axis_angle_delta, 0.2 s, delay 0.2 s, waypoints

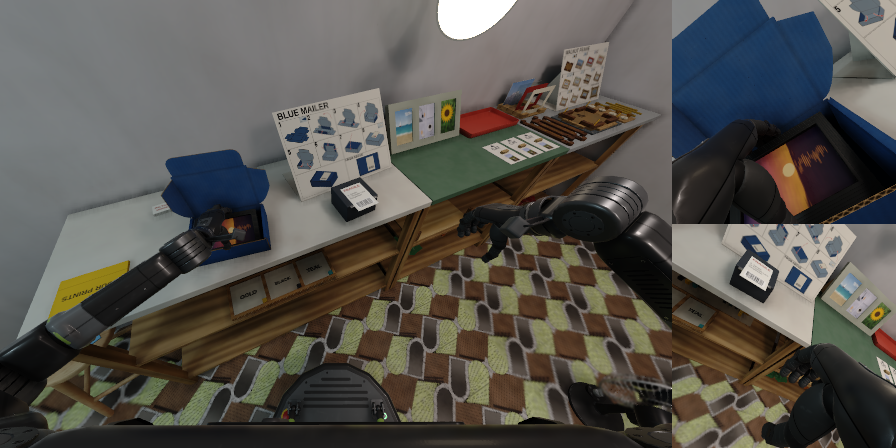R 380 -320 972, -6 -2 -100, 96 26 -7, 60, tips 15 9 125, 21 84 125, 4 84 125, -13 85 121, -28 87 109. L 511 323 858, 37 0 -93, -90 -26 -35, 96, tips 17 21 119, 21 -114 120, 4 -112 123, -13 -112 119, -28 -103 103. Base. Head 0 48. Camera 83 -1 1394, 65 0 -76, 0 -100 0

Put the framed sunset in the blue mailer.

right position: 0.0 0.0 0.0; rotation: -0.66 0.75 0.03 0.1; gripper: 5.9; thumb: 0.0 0.0 0.0; index: 0.0 0.0 0.0; middle: 0.0 0.0 0.0; ring: 0.0 0.0 0.0; little: 0.0 0.0 0.0
left position: -0.1 0.0 -0.5; rotation: -0.19 0.98 0.08 1.3; thumb: 0.1 0.4 -0.3; index: 0.0 -0.1 -0.1; middle: 0.0 -0.2 -0.2; ring: 0.0 -0.2 -0.1; little: 0.0 -0.3 -0.2
base: 0.0 0.0 0.0
head: 0.1 0.0
